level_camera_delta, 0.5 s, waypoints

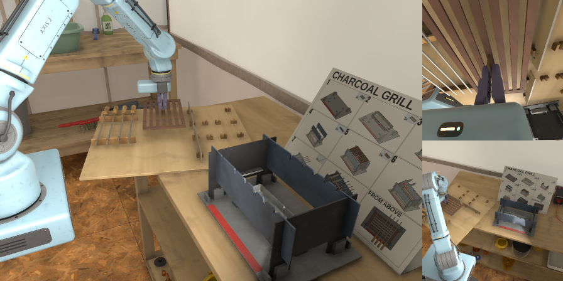R -158 429 1050, 0 100 0, 99 0 16, 4. Base. Camera 510, 0 47 88, 100 -1 0

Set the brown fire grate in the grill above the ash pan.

R598432338500489500496 B500500500
